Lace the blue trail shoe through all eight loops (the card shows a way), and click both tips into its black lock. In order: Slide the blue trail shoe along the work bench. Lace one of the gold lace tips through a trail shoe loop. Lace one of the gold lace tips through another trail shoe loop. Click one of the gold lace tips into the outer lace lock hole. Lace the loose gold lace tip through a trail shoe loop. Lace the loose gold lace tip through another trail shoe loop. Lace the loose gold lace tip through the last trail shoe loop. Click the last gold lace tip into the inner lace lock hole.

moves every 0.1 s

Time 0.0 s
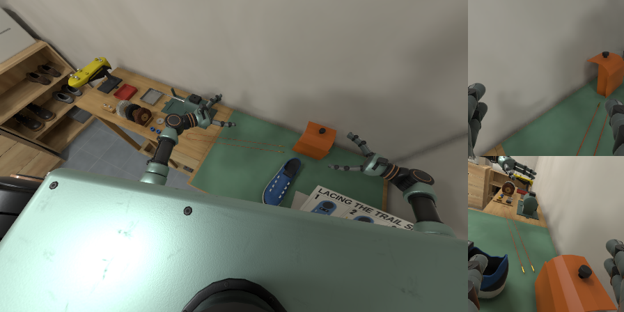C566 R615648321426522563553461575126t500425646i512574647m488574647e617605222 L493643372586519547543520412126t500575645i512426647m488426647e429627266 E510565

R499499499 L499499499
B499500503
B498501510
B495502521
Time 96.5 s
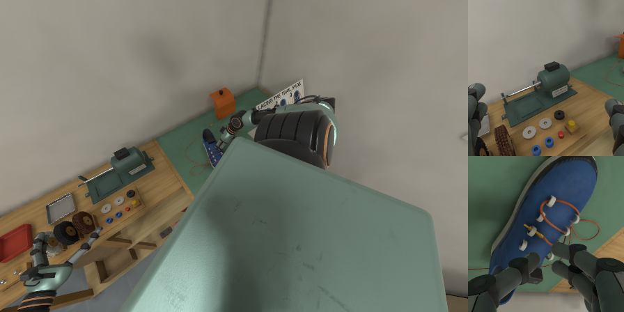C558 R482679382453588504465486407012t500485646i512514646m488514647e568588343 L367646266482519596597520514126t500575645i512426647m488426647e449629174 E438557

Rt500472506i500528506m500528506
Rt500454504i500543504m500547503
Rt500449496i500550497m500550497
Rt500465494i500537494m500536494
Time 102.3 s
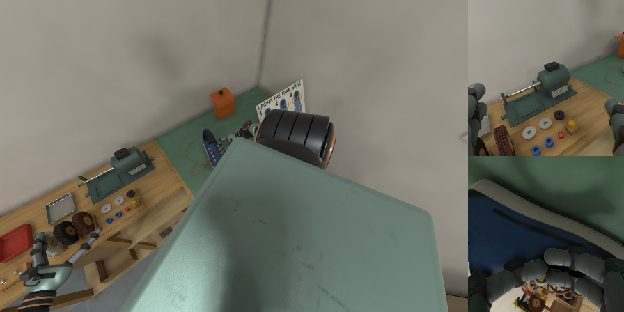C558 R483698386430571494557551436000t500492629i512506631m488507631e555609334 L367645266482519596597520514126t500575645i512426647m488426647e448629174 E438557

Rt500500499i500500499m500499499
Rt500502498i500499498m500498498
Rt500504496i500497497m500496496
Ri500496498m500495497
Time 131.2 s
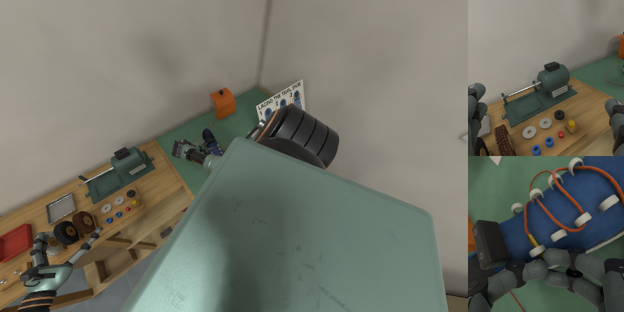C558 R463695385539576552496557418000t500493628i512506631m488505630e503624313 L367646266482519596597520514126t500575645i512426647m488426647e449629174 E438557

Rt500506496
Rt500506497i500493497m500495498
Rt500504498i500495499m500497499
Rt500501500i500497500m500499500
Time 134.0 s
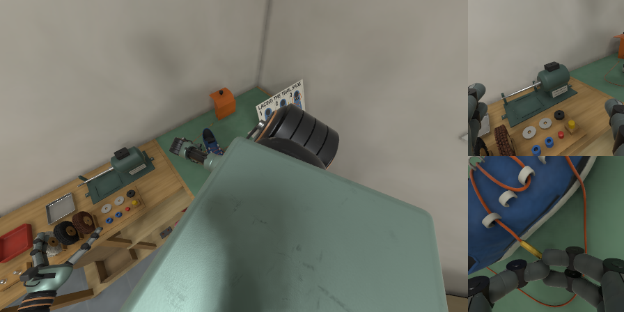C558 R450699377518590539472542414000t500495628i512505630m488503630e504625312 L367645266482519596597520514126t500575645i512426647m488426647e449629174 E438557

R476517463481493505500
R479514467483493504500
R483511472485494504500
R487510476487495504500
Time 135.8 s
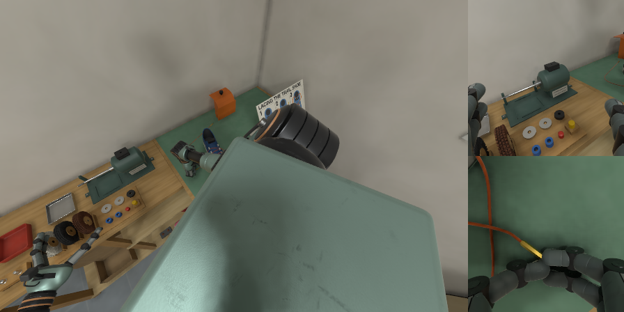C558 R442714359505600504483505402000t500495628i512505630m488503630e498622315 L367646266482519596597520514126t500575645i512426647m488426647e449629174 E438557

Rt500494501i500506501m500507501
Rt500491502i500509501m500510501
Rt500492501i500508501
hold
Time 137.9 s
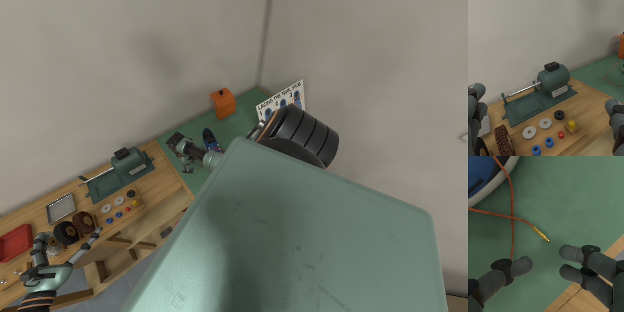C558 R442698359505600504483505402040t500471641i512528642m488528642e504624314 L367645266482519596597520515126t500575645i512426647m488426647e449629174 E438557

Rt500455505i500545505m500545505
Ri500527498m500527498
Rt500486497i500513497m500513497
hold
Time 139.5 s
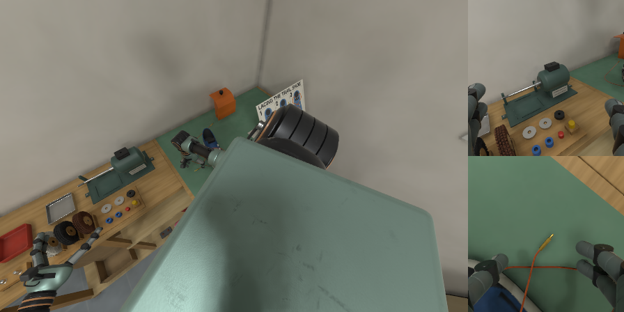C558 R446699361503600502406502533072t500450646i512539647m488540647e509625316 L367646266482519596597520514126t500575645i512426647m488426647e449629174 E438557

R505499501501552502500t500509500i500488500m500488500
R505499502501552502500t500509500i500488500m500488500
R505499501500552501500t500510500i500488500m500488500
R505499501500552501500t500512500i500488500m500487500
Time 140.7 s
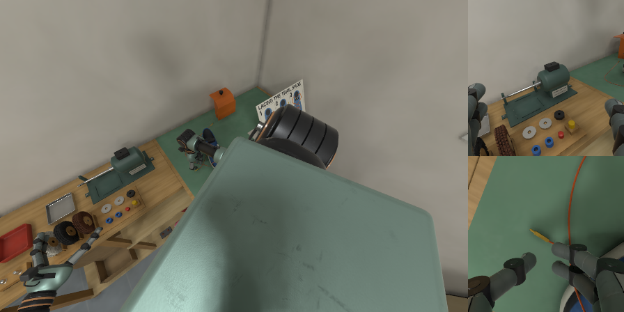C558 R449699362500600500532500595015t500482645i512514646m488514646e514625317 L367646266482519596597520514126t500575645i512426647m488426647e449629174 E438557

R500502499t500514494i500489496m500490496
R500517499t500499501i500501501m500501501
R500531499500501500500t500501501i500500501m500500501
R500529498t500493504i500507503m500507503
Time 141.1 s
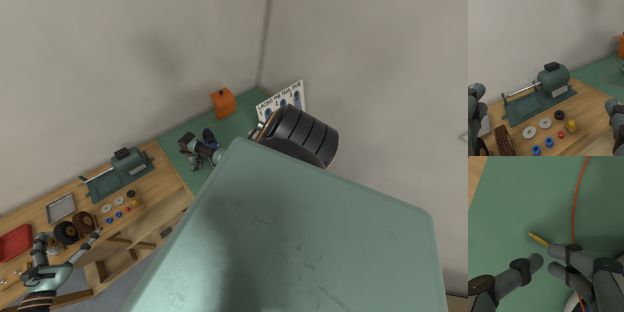C558 R449706362500600500533500594006t500487643i512510645m488510645e510625317 L367645266481519596597520515126t500575645i512426647m488426647e449629174 E438557

R500516499
R500506499
hold
Ri500502500m500502500
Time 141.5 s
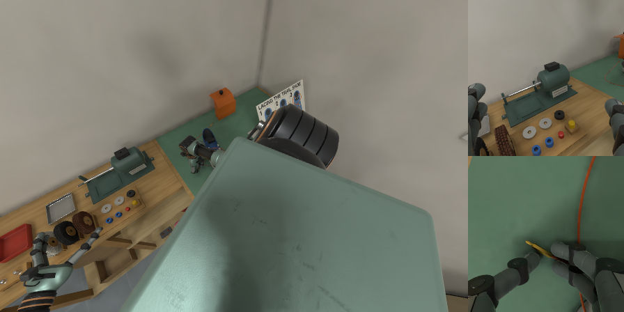C558 R449710362500600500533500594012t500484645i512514646m488514646e509624317 L367645266482519596597520515126t500575645i512426647m488426647e449629174 E438557

hold
Rt500503500i500497500m500496500
Rt500504500
Ri500496500
Rt500504500i500496500m500495500
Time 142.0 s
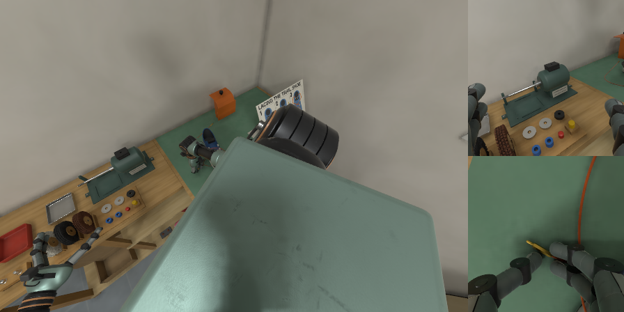C558 R449710362500600500533500594007t500487645i512512646m488511646e509624317 L367646266482519596597520514126t500575645i512426647m488426647e449629174 E438557

Rt500504500i500496500m500495500
Rt500504500i500496500
Rt500504500i500495500m500496500
Rt500504500m500497500
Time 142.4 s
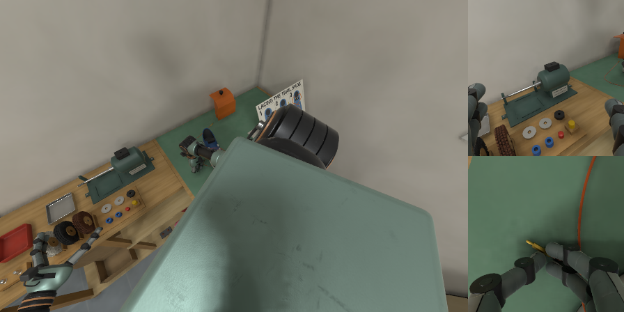C558 R449710362500600500533500594000t500492645i512507646m488506646e509624317 L367646266482519596597520514126t500575645i512426647m488426647e449629174 E438557

Rt500507497i500495498m500494498
Rt500514493i500489495m500488495
R501500500t500518490i500486493m500485493
Rm500486493
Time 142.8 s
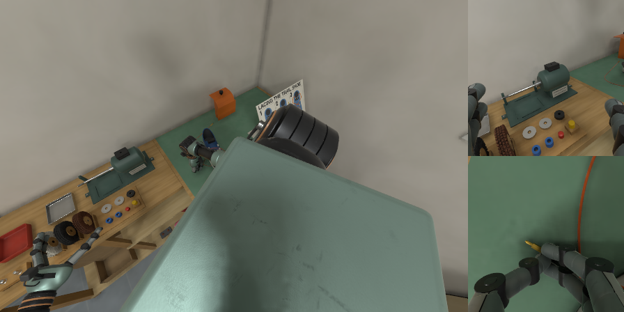C558 R449710362500600500533500594000t500497643i512503645m488502646e509624317 L367646266482519596597520514126t500575645i512426647m488426647e449629174 E438557

Rt500516491i500487494
Rm500487493
Ri500487493
R501497499
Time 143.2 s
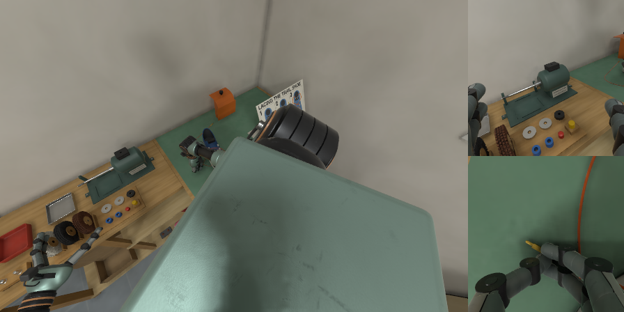C558 R449710362500600500533500594000t500497643i512503645m488502645e509624317 L367645266482519596597520514126t500575645i512426647m488426647e449629174 E438557

R501486499
R501475500
R500479500
hold
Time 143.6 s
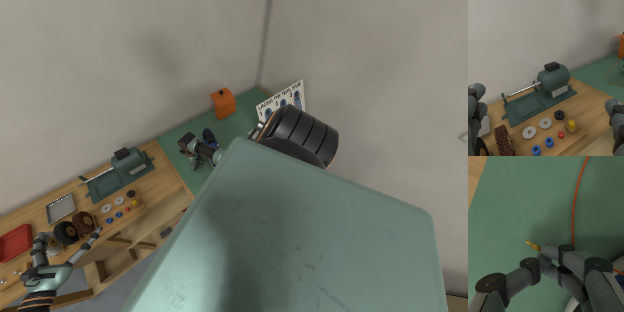C558 R449704362500600500533500594000t500498643i512503645m488502645e512625317 L367645266482519596597520514126t500575645i512426647m488426647e449629174 E438557

hold
hold
hold
hold
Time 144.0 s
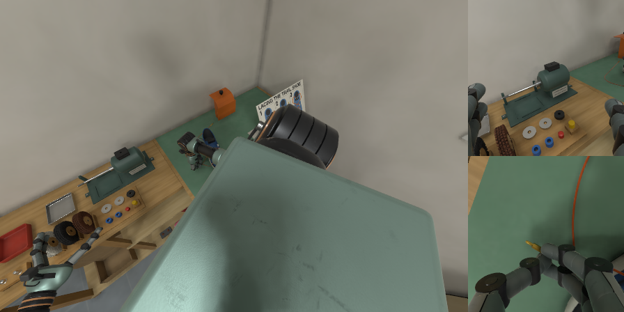C558 R449704362500600500533500594000t500498643i512503645m488502645e512625317 L367646266482519596597520514126t500575645i512426647m488426647e449629174 E438557

R496483509506496504500
R490466519511491507500
R488456523514488508500
R489455520514487508500
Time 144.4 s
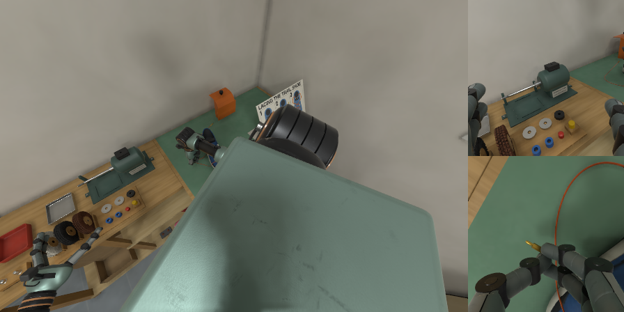C558 R445693368492599512524490597000t500498643i512503645m488502645e516625317 L367645266482519596597520514126t500575645i512426647m488426647e449629174 E438557

R489454516514487508500
R490452513514487507500
R490450509515487507500
R492449506515487506500
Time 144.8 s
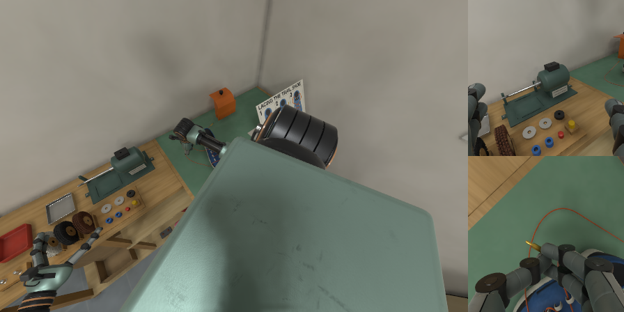C558 R441673374479593529508472596000t500498643i512503645m488502645e523625319 L367646266482519596597520514126t500575645i512426647m488426647e449629174 E438557

R493449502514487506500
R494448499515487506500
R496448495515488506500
R497446492515488506500
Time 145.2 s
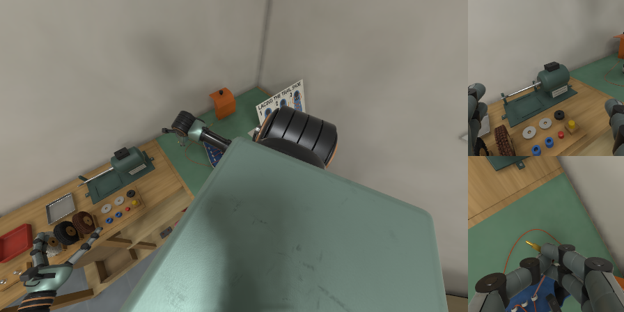C558 R437652375465583543494453588000t500498643i512503645m488502645e529625320 L367646266482519596597520514126t500575645i512426647m488426647e449629174 E438557

R498447488515487506500
R499449486514488505500
R501467490509492503500
R501487496
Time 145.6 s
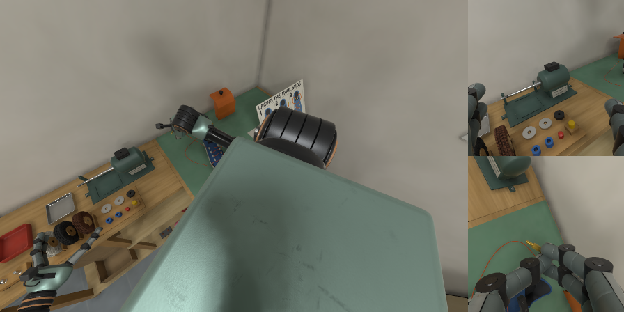C558 R436633370452572550485437576000t500498643i512503645m488502645e534624321 L367645266482519596597520514126t500575645i512426647m488426647e449629174 E438557

hold
hold
hold
hold
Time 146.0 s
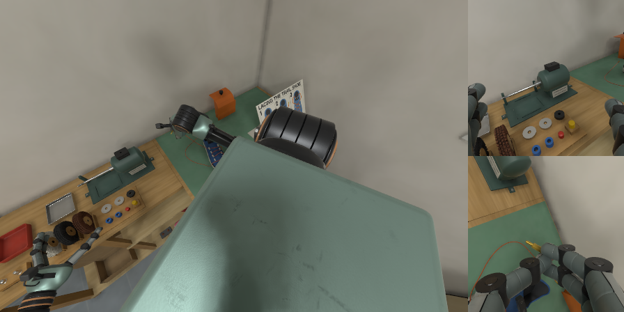C558 R436633370452572550484437576000t500498643i512503645m488502645e534623321 L367646266482519596597520514126t500575645i512426647m488426647e449629174 E438557

hold
R515522505515488494500
R529545511529477487500
R540554510533473484500
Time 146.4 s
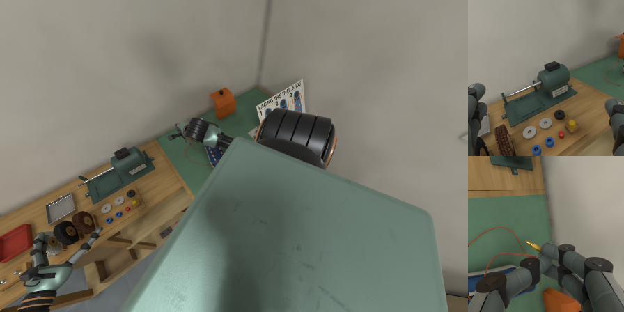C558 R444644373449564557463424553000t500498643i512503645m488502645e545622319 L367646266482519596597520514126t500575645i512426647m488426647e449629174 E438557

R541546505529475485500
R539539501524477486500
R538536500520480487500
R535529503516484489500
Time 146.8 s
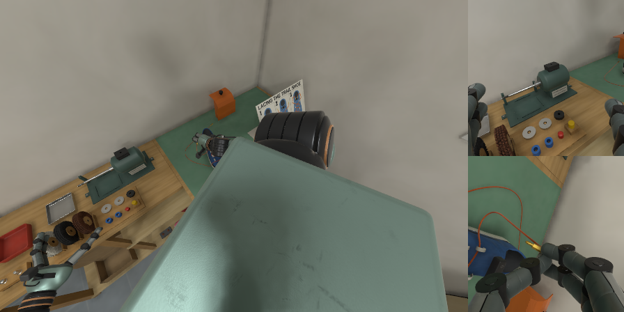C558 R458660374443556560437423512000t500498643i512503645m488502645e565614317 L367645266482519596597520514126t500575645i512426647m488426647e448629174 E438557

R534524506511489492500
R533519511
R529514514499501501500
R519507511
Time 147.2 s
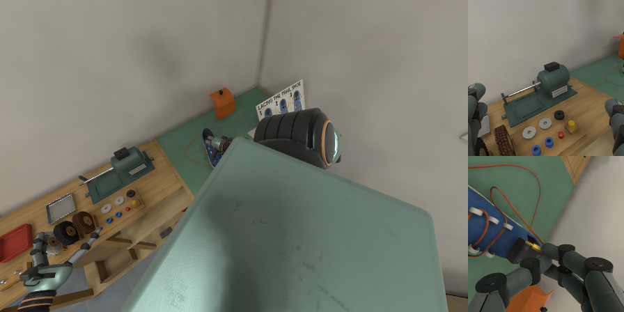C558 R471668379441555560434425504000t500498643i512503645m488502645e574604322 L367645266482519596597520514126t500575645i512426647m488426647e448629174 E438557

R508502504
hold
hold
hold
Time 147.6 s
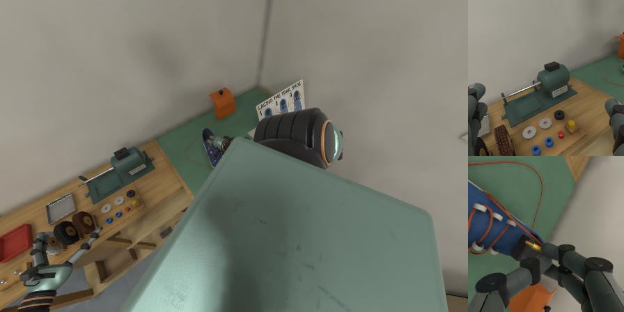C558 R472668380442555560434425505000t500498643i512503645m488502645e575603323 L367646266482519596597520514126t500575645i512426647m488426647e449629174 E438557

hold
R501499500
hold
hold
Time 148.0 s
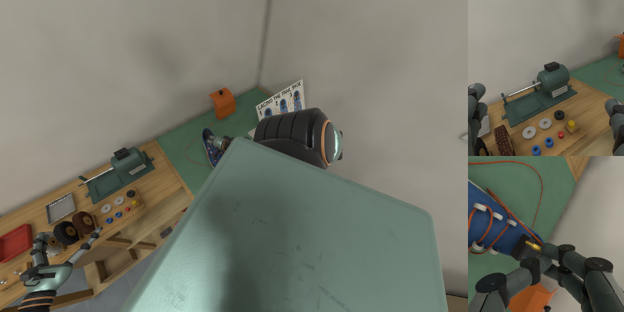C558 R471668380442555560434425505000t500498643i512503645m488502645e575603323 L367645266482519596597520514126t500575645i512426647m488426647e448629174 E438557

hold
hold
hold
hold
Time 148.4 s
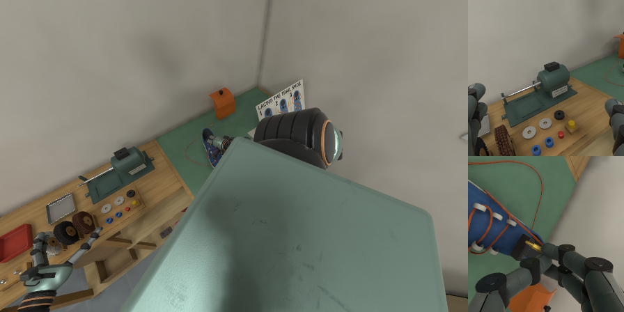C558 R471668380442555560434425505000t500498643i512503645m488502645e575603323 L367646266482519596597520514126t500575645i512426647m488426647e449629174 E438557

hold
hold
R505494516509505504500t500518488i500485491m500484491
R509490533517510507500t500524483i500480488m500479488
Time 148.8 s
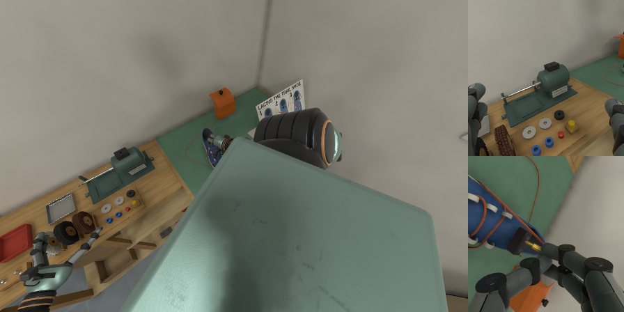C558 R473666384443548567437423502000t500498643i512503645m488501645e575604322 L367646266482519596597520514126t500575645i512426647m488426647e448629174 E438557

R510488535521510509500
R507488527521508509500m500480488
R504490519519505508500t500524483i500479488
R502492512517503507500
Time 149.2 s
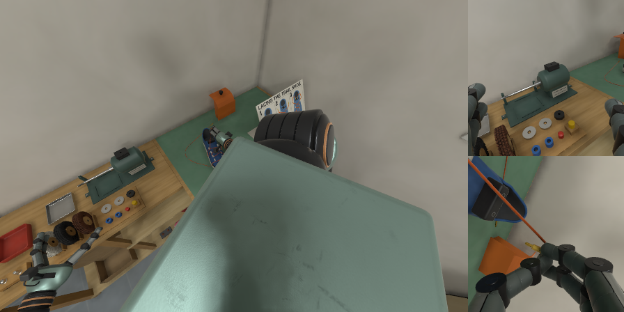C558 R475662396446521581445418485000t500499643i512503645m488500645e570611316 L367645266482519596597520514126t500575645i512426647m488426647e448629174 E438557

R499495505515500506500
R497498501513498506500
R495502498511497505500
R494505495510496503500
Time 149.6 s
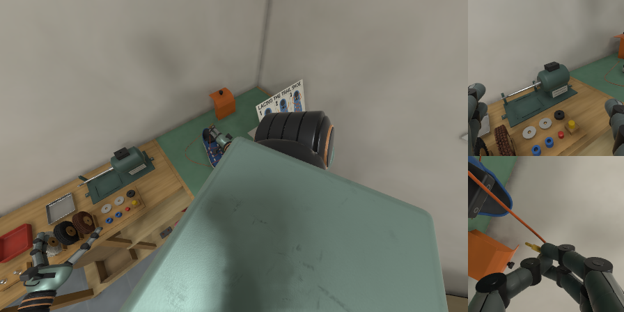C558 R473662396443503582452418470000t500499643i512502645m488500645e564617312 L367645266481519596597520514126t500575645i512426647m488426647e448629174 E438557

R493508493508495502500
R493510492506495502500
R493513492504495502500
R493513492503495501500
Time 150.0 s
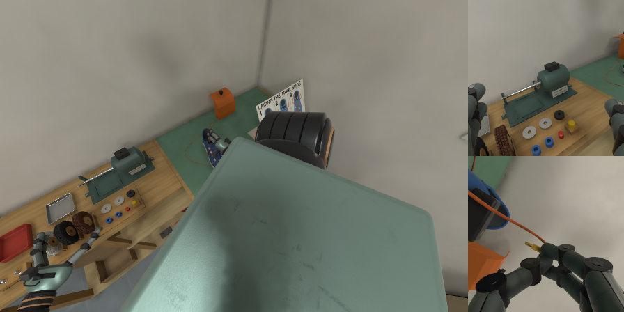C558 R470666394438495578456419460000t500499643i512502645m488500645e558621309 L367645266481519596597520515126t500575645i512426647m488426647e449629174 E438557

R494516493501496500500
R496516494500497500500
R498516496
R500514498
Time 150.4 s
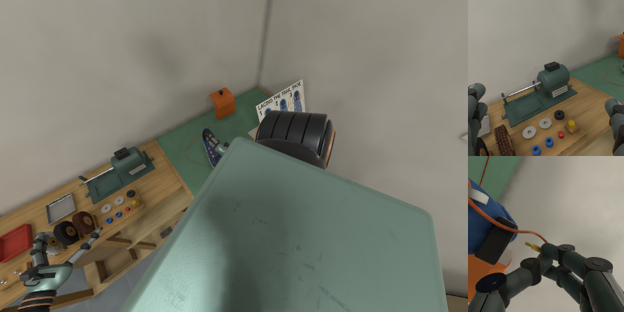C558 R468673392435495576458419458000t500499643i512502645m488500645e552624307 L367646266482519596597520515126t500575645i512426647m488426647e449629174 E438557

R500509499
hold
hold
R501499499
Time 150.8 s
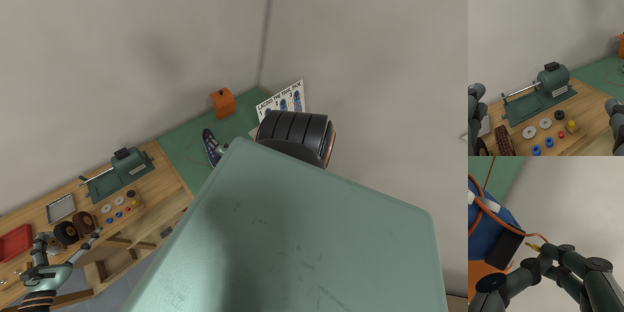C558 R468675392435495576458419458000t500499643i512502645m488500645e550625307 L367646266482519596597520514126t500575645i512426647m488426647e449629174 E438557

hold
hold
hold
hold
R501500500
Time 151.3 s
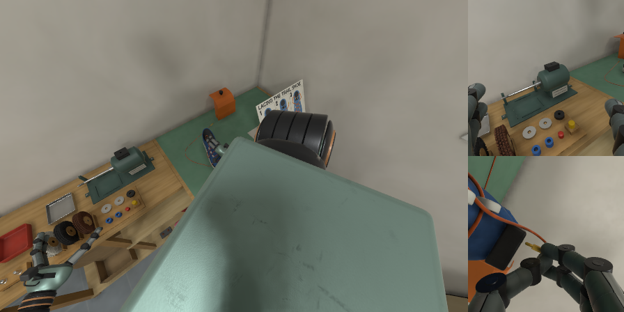C558 R468675392435495576458419458000t500499643i512502645m488500645e550625307 L367646266482519596597520514126t500575645i512426647m488426647e449629174 E438557

hold
R500501500
R500501500
R500502500
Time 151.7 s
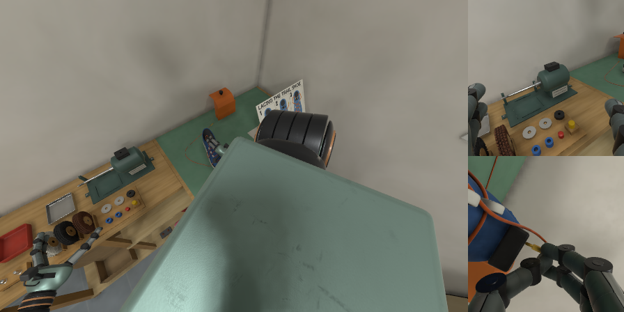C558 R468676392435495576458419458000t500499642i512502645m488500645e549625307 L367646266482519596597520514126t500575645i512426647m488426647e449629174 E438557

R501502499
R501502499
hold
hold
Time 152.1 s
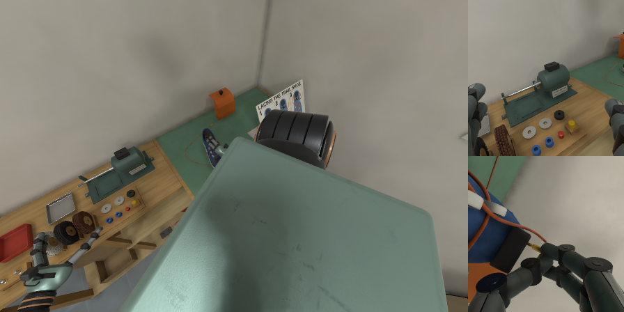C558 R468676392435494576458419458000t500499642i512502645m488499644e549626308 L367646266482519596597520514126t500575645i512426647m488426647e449629174 E438557

hold
R501503499
R501506499
R501508499
R502509499
